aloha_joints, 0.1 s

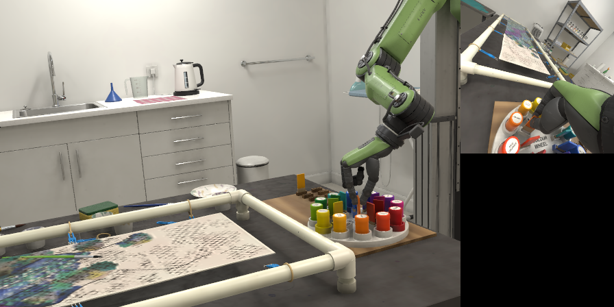R joints 0 40 77 -88 108, 351 -569 99, 3 -9 -100, -36 -93 8, 0, tips 16 38 124, 17 53 126, 7 45 65, -10 42 58. Torso joints 852. Base. Camera 1370 -1036 450, -96 18 -21, 20 98 -7
[0.002, 0.701, 1.342, -1.542, 1.888, 0.00, 0.016, 0.038, 0.124, 0.017, 0.053, 0.126, 0.007, 0.045, 0.065, -0.010, 0.042, 0.058, 0.852, 0.000, 0.000, 0.000]

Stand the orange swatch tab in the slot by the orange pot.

[0.004, 0.694, 1.318, -1.514, 1.887, 0.00, 0.016, 0.043, 0.122, 0.018, 0.046, 0.124, 0.007, 0.045, 0.065, -0.010, 0.042, 0.058, 0.852, 0.000, 0.000, 0.000]
